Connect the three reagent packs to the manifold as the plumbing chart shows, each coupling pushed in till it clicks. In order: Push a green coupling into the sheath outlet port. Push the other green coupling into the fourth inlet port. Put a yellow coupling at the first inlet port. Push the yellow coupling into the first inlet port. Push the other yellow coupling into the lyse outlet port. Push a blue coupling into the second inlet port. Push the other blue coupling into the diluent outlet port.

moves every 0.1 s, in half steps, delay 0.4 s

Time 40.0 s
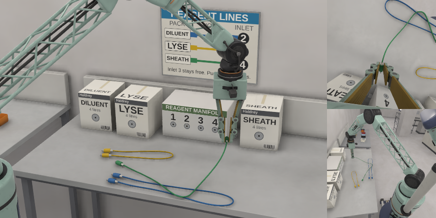C523 R561725714498600502401497511015e473570674

R557522537
R537518537
R522514532502500496500
R511508523
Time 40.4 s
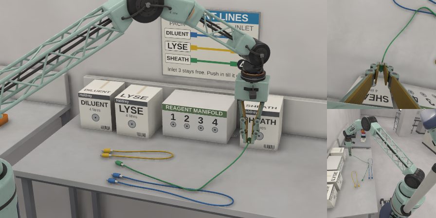C523 R582729718499600502404498527015e485588677

R504506513
R500502506
hold
hold
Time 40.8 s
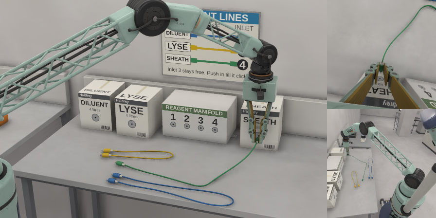C523 R589732725500600502404499528015e489600681

hold
R501502504
R504500510
R505500514
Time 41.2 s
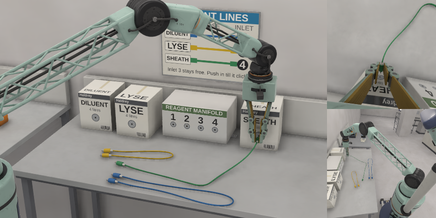C523 R590732726501600503404500528015e489600681

R505500517
R505500517
R504502516
R505502517501500499500
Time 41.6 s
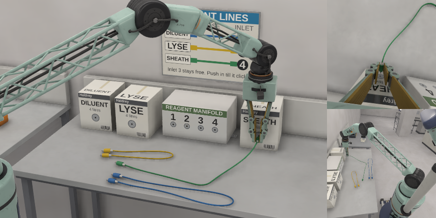C523 R590732728501600503404500528015e489601682

R506500519
R506500519
R506500519
hold
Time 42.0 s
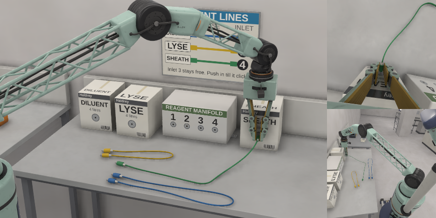C523 R591732731501600503404500528015e490605684

R507500513
R503500503
R501500499
R500500497
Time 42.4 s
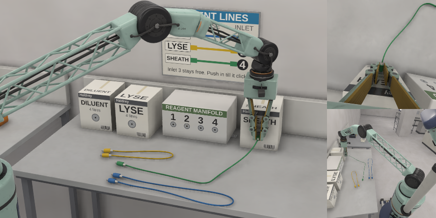C523 R591732732500600502404500528015e490607685

hold
hold
hold
R500500500500500500515
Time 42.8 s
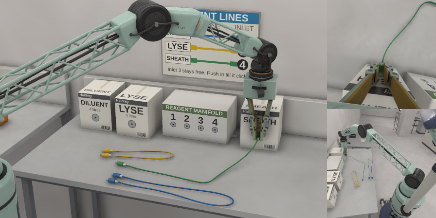C523 R591732733501600503404500528015e490605685

hold
hold
hold
R500498500
R500494497
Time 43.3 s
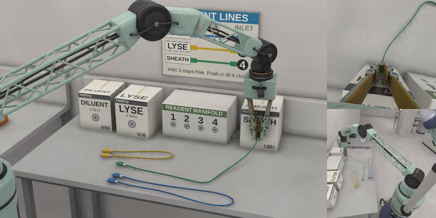C523 R591732733501600503404500528022e490605685

R497486494
R491474487
R480464478
R459460467500498500500
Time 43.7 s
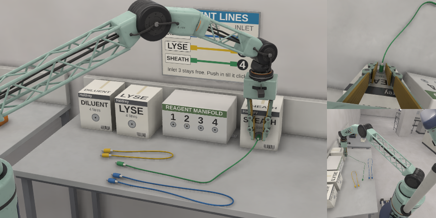C523 R591732732501600503404500528031e490605684

R436462461499494501500
R414472460499486501500
R399482463500478503500
R391492468498470504500
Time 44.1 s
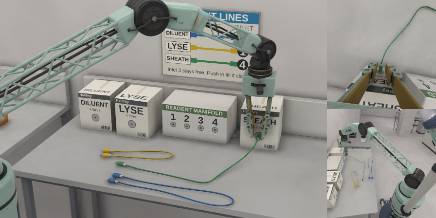C523 R588726729502600504404501528031e486594681

R389496475498464504500
R386500481497462506500
R385500482497462506500
R384504485497460506500
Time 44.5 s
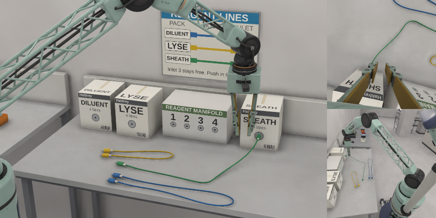C523 R572722722503600504402502518031e477577677

R386506486497460506500
R386506486498460504500
R386506489498460504500
R386506489500460506500
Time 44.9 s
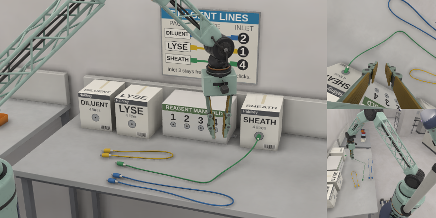C523 R548721717502600505400502491031e464560675

R386508489500460508500
R386510489500460508500
R387512490500462506500
R387514490501462507500
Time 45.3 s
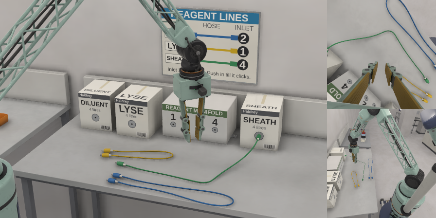C523 R523723714501600504407503462031e453549675

R386514492501460507500
R390516493501462507500
R394518492500464506500
R405522493500468506500
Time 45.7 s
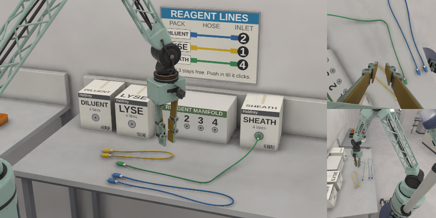C523 R499725711499600505422502437031e443541675

R418524497500474508500
R438524498498482507500
R458522499500488506500
R472516499
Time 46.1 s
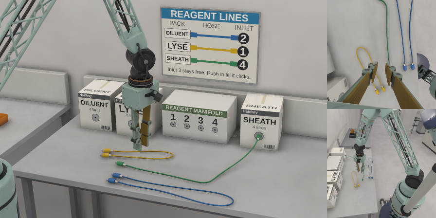C523 R475728709496600505443502418031e435537677

R489512500
R494506500
hold
R500500500
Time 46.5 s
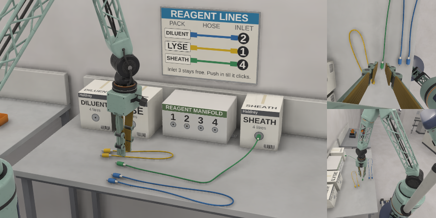C523 R460733708494600504455500411031e433537682

hold
hold
hold
R500508500
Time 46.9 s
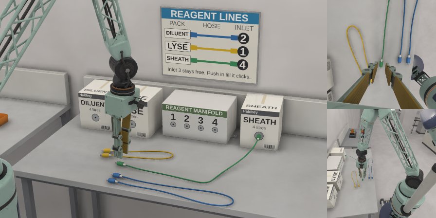C523 R459734708492600504456500410031e434538682

R500518500500498500500
R501532501
R501540501500498500500
R500538500
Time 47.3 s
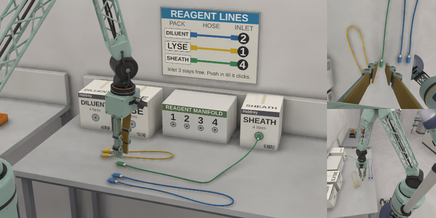C523 R459734708492600504456500410031e434538682

R500530500
R500520500
R500512500
hold
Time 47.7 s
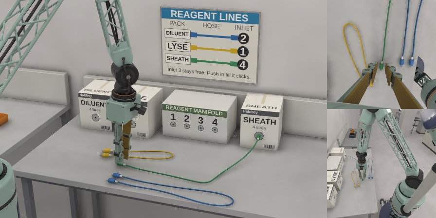C523 R459742708492600503457499410031e439543686

R500500500
hold
R500502500500500500469
hold
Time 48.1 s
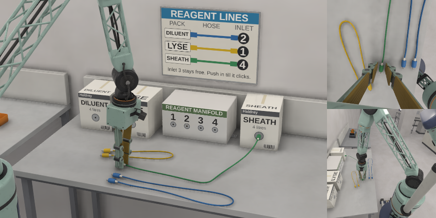C523 R459746708492600504457500410031e442547688

R500500500
hold
hold
hold
hold
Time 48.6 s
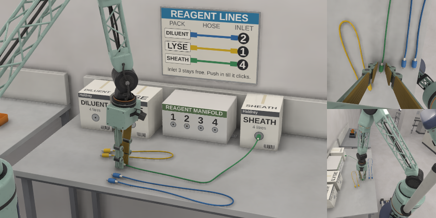C523 R459746708492600504457500410028e442547688

hold
R500492500
R503484500
R510468502500506500500
R523456504500514500500
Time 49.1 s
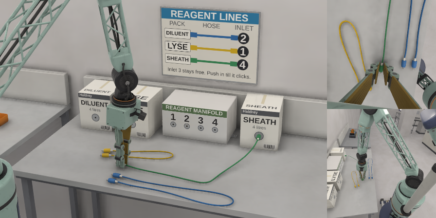C523 R459746708492600504457500410015e442547688

R542444507500524500500
R560442512500532500500
R577450515499542501500
R591460519500548500500
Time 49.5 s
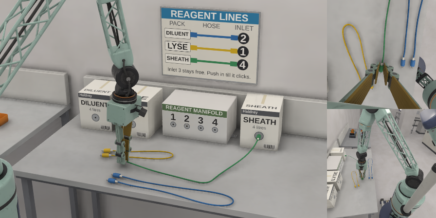C523 R461741709492600504454500411015e440544686

R601470520499552499500
R603478522500552497500
R605488525500552497500
R605494528500552497500
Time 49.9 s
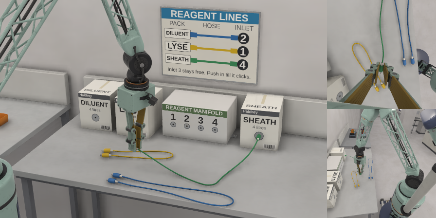C523 R474729711493600506432499427015e437538679

R605498530502552496500
R602502530500550494500
R602506533500550494500
R602510536500552494500
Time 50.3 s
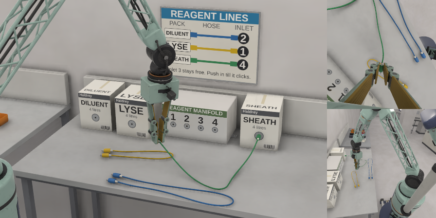C523 R496725716494600507409498458015e443542677

R599516539502550496500
R593518544503548494500
R583522548502540493500
R570522549500530494500
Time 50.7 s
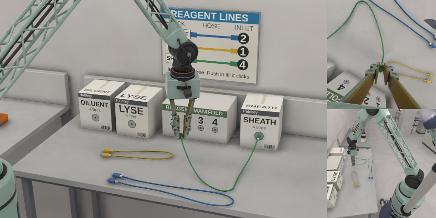C523 R518725723497600507400498495015e452550679

R555522547502520496500
R542522545503512494500
R527516538503504494500
R516510529
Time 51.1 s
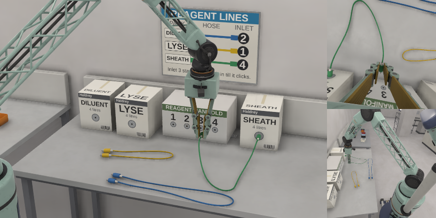C523 R537729732500600507404498527015e461561684

R509506519
R504502510
hold
hold
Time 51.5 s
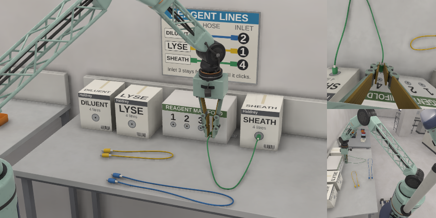C523 R546732741502600507406499535015e466571689

hold
R501500504
R504500510
R505500514
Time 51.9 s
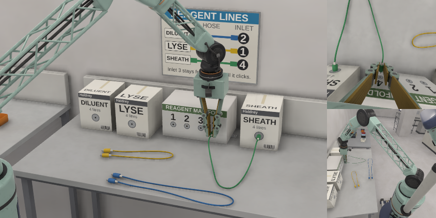C523 R546733743503600508406500534015e466572690

R505502517
R505500517
R505500517
R504500516
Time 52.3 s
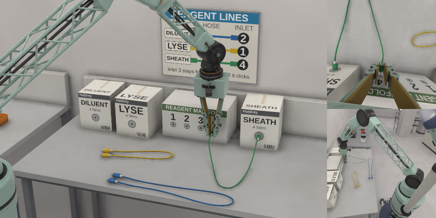C523 R547733744503600508406500534015e467573691

R506500519
R506500519
R506500519
hold
